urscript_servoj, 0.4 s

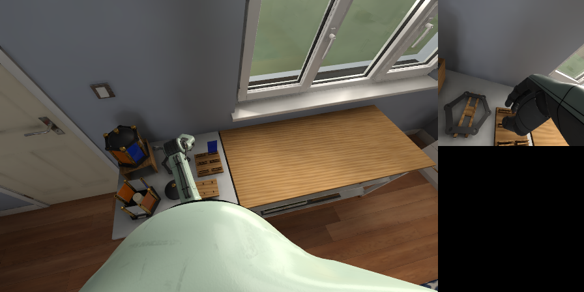R joints -11 12 94 -18 -71 36, 660 78 969, 5 7 -100, 92 -38 2, 22, tips 19 35 149, 31 77 150, 8 77 150, -14 48 80. Torso joints 818. Base. Camera 101 -12 1787, 56 -10 -82, -18 -98 0
servoj([-0.2005, 0.2024, 1.6333, -0.3123, -1.2434, 0.6304])
rq_move(205)
set_thumb([0.019, 0.035, 0.149])
set_index([0.031, 0.077, 0.150])
set_middle([0.008, 0.077, 0.150])
set_ring([-0.014, 0.048, 0.080])
set_torso([0.818])
set_base([0.000, 0.000, 0.0000])

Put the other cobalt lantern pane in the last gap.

servoj([0.0321, 0.3028, 1.4682, -0.0554, -1.1085, 0.1546])
